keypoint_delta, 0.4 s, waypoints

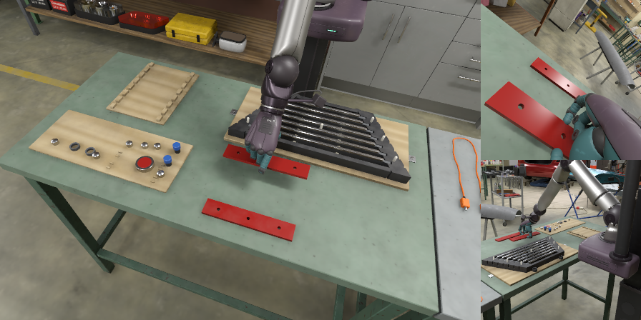R 92 624 505, 1 100 0, -34 0 -94, 23, tips 17 20 106, 17 73 108, 6 44 64, -10 41 57, -21 40 52. Base. Camera 1525, 3 77 63, 100 -4 0

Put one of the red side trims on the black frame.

R505449525486500492504501517t500506499i501494498m500501498r499501499l500501499
